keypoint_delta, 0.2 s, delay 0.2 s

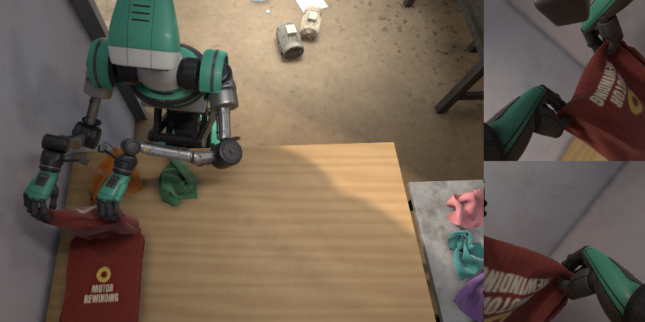R -600 1060 281, -13 82 -56, -18 -57 -80, 8, tips 16 39 123, 23 62 126, 4 62 126, -13 58 123, -27 57 109. L -407 1067 285, -4 83 -56, 42 52 74, 6, tips 17 -41 122, 19 -62 126, 5 -60 125, -13 -56 122, -27 -56 109. Base. Camera 2176, 0 92 40, 100 0 0

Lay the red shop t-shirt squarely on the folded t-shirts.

R500522472499498498502508511t503527487i497480492m500490496r501498499 L501522473498500500502506508t501475487i501519492m500508497r501501499l500500500 B500500500
